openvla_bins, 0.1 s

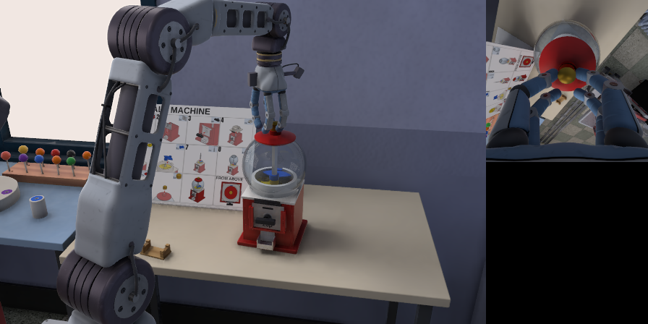R 63 -93 1194, 1 91 41, 40 37 -84, 23, tips 19 -19 147, 18 20 148, -18 19 147, -18 -18 147. Base. Camera 728, -1 -91 -41

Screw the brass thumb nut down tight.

127 127 129 128 132 130 45 128 128 128 128 128 128 128 127 128 128 129 128 128 128 128
